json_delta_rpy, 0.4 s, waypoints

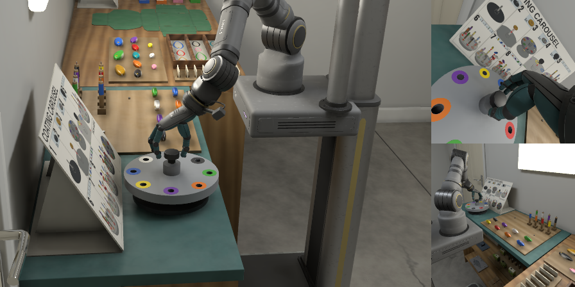R 405 399 114, 1 0 -100, 100 -2 1, 43, tips 13 11 105, 18 67 106, 3 67 105. Base. Camera 529 1759 785, -15 -89 -43, -99 14 5

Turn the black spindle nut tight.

{"arm": {"position": {"x": -4.0, "y": -0.8, "z": -2.6}, "rotation": {"roll": -0.4, "pitch": 0.8, "yaw": 55.6}, "grip": 0.53, "thumb": {"thumb_x": 0.3, "thumb_y": 0.0, "thumb_z": 0.0}, "index": {"index_x": 0.0, "index_y": 0.3, "index_z": 0.0}, "middle": {"middle_x": 0.0, "middle_y": 0.1, "middle_z": -0.1}}, "base": {"forward": 0.1, "left": 0.0, "turn_left": 0.0}}
